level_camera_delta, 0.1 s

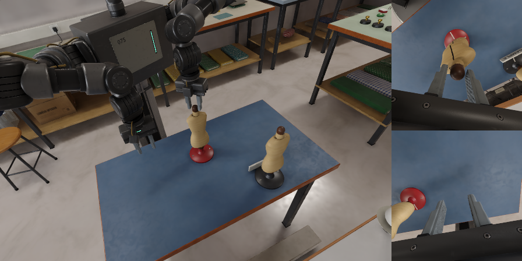R -244 557 488, 0 100 0, -91 0 -42, 41. L -61 510 644, 0 100 0, 93 0 -37, 33. Base. Camera 809, -8 71 70, 99 11 0

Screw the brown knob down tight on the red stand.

R500500500 L500501501500466500494 B500500500
